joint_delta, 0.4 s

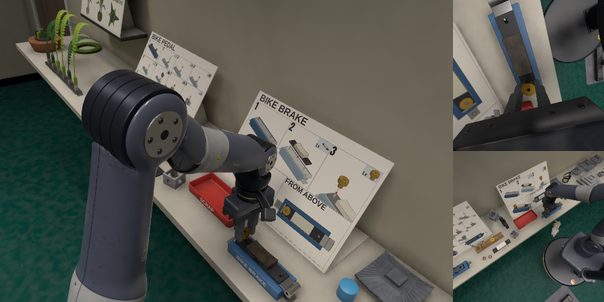R joints 0 23 97 0 60 -77, 450 1 69, 0 0 -100, -98 21 0, 27. Torso joints 385. Base. Camera -43 -302 702, 65 50 -57, 64 -77 6

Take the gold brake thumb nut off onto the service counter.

R502499496503508013489 B500500500
